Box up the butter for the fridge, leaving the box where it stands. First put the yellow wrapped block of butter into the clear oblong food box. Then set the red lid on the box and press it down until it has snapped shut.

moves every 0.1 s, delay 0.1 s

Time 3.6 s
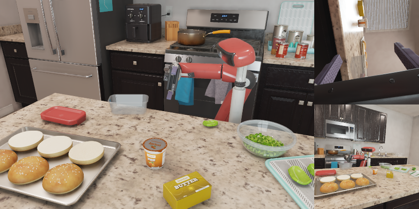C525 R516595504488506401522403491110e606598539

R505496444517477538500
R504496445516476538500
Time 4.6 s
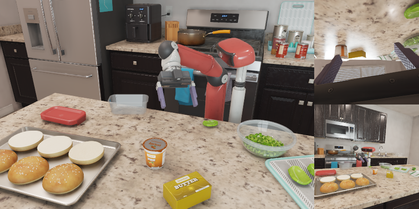C525 R521591444514570430593515534110e570592535

R503496450502473539500
R504496449501472539500
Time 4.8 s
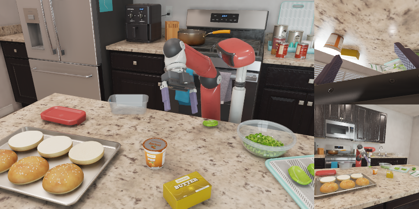C525 R522591433507576435575538553110e561593530

R505496450501471538500
R505496449500471538500
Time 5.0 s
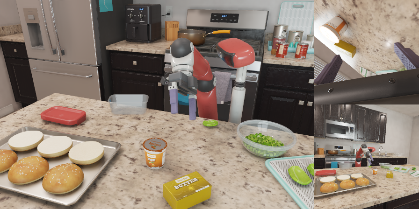C525 R523590422498578437548556567110e554595523

R506497449499471538500
R507498451500473539500
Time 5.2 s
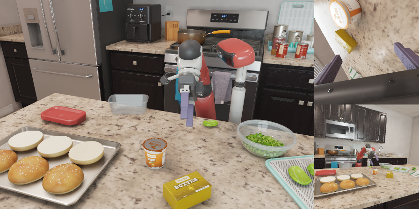C525 R523589414492577437523563574110e551599513

R508500452501475541500
R507502453501477542500
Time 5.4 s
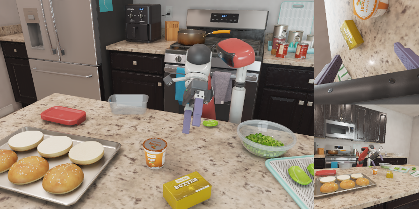C525 R525589400482573434480563575110e550602504

R504505456502479543500
R501507462501483542500
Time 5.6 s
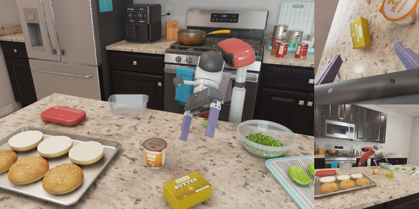C525 R527590389472567431448551569110e553604498

R499508468500486539500
R498507477500490531500
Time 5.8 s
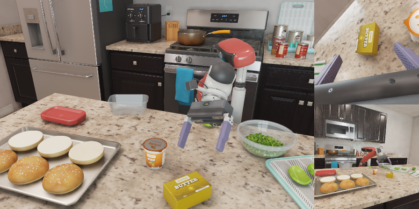C525 R527591382465560428431535563110e555605496

R497505485500493522500
R497503493500496513500
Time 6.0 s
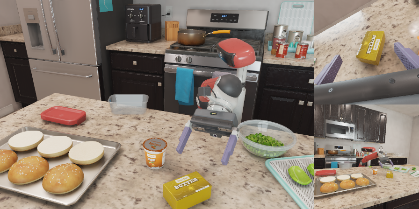C525 R527593374456548424417510555110e556604497

hold
R499500501
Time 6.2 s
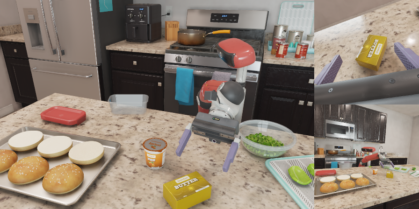C525 R527594372453543423414500552110e556604498

hold
hold
